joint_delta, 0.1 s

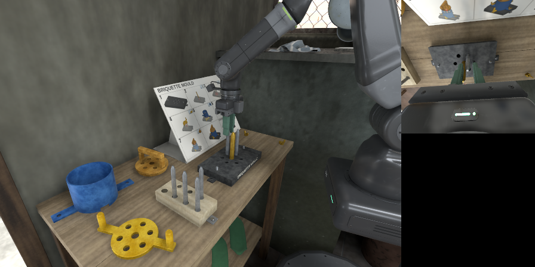R joints -1 36 96 0 49 15, 508 -61 123, 0 0 -100, -26 -97 0, 22. Torso joints 443. Camera 332 614 418, 36 -84 -41, -92 -39 0

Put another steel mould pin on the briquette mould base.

R497464487500550503501
